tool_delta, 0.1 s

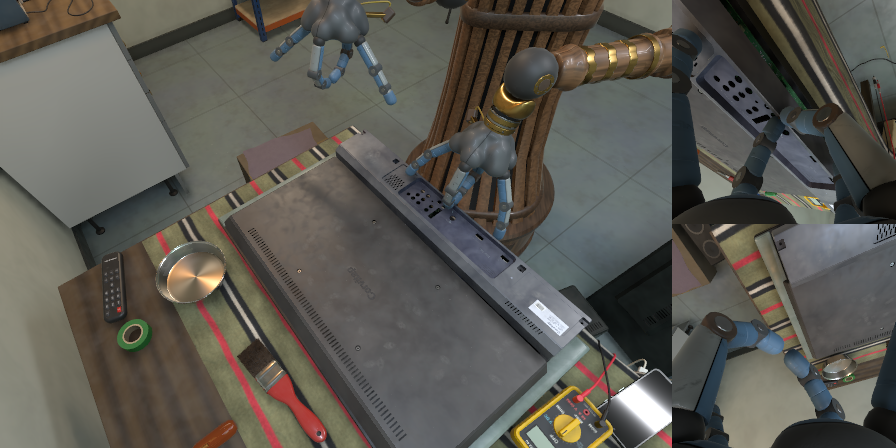R -45 537 734, -16 97 -17, -49 -22 -84, 8, tips 0 -14 163, 146 0 157, 0 14 163, -146 0 157. L 213 681 514, -31 92 -21, 64 37 67, 0, tips 0 8 177, 115 0 177, 1 -11 179, -115 0 177. Camera 775, -5 83 56, 100 6 0

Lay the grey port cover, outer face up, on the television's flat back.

R500500500500500500501t500500500i501500500m500500500r499500500 L502492482500500500500t500464468i500500500m499553446r500500500
